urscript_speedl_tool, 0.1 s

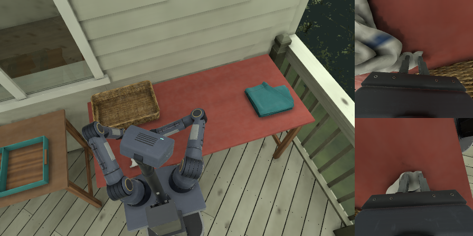R -243 1587 714, 1 100 0, -19 0 -98, 25. L -436 1585 832, 17 90 39, -91 0 41, 22. Base. Camera 2403, -6 85 52, 100 7 0

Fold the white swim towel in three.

speedl(in_tool([0.001, 0.001, 0.004, 0.02, 0.01, -0.04]), a=5) # right
rq_move(206) # right
speedl(in_tool([-0.002, 0.002, 0.002, 0.00, -0.03, 0.00]), a=5) # left
rq_move(210) # left
set_base([0.000, 0.000, 0.00])
